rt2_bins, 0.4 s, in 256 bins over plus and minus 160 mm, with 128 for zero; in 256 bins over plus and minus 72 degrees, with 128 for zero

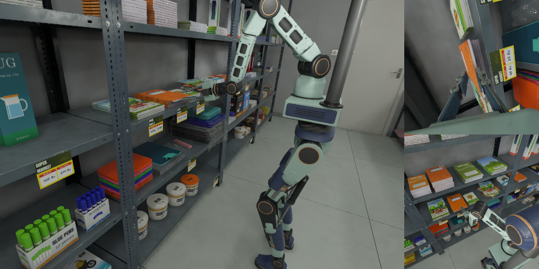R 605 203 1003, 96 2 -28, -28 0 -96, 24. Base. Camera -66 1200 1263, 45 -81 -38, -86 -51 5

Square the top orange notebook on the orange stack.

0 152 130 128 128 128 127 211 128 128 128
